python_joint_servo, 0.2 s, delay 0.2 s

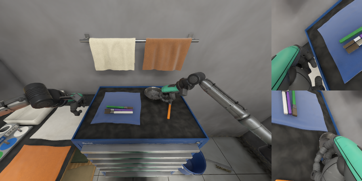R joints 42 47 -34 102 71 -74 -17, 502 -179 182, 0 -1 -100, 63 78 -1, 0, tips 17 39 107, 19 52 108, 7 44 74, -10 40 66, -21 39 59. L joints 27 84 -31 132 54 -63 51, 420 285 200, 1 0 -100, -100 1 -1, 11, tips 17 -28 107, 18 -66 108, 6 -44 74, -10 -40 66, -22 -39 59. Torso joints 359. Base. Head 0 36. Camera 100 0 579, 79 0 -61, 0 -100 0
right.servo_j([0.729, 0.822, -0.599, 1.787, 1.239, -1.285, -0.297])
right.gripper.move(0.000)
right.move_thumb(0.017, 0.039, 0.107)
right.move_index(0.019, 0.052, 0.108)
right.move_middle(0.007, 0.044, 0.074)
right.move_ring(-0.010, 0.040, 0.066)
right.move_little(-0.021, 0.039, 0.059)
left.servo_j([0.472, 1.472, -0.543, 2.303, 0.945, -1.106, 0.893])
left.gripper.move(0.011)
left.move_thumb(0.017, -0.028, 0.107)
left.move_index(0.018, -0.066, 0.108)
left.move_middle(0.006, -0.044, 0.074)
left.move_ring(-0.010, -0.040, 0.066)
left.move_little(-0.022, -0.039, 0.059)
torso.move(0.359)
base.move(0.000, 0.000, 0.000)
head.move(-0.001, 0.629)

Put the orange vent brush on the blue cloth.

right.servo_j([0.720, 0.821, -0.592, 1.709, 1.313, -1.280, -0.466])
right.move_thumb(0.017, 0.033, 0.107)
right.move_index(0.018, 0.060, 0.108)
right.move_middle(0.006, 0.044, 0.075)
left.servo_j([0.473, 1.469, -0.543, 2.302, 0.944, -1.110, 0.892])
left.move_thumb(0.018, -0.028, 0.107)
left.move_little(-0.021, -0.039, 0.059)
head.move(-0.003, 0.629)
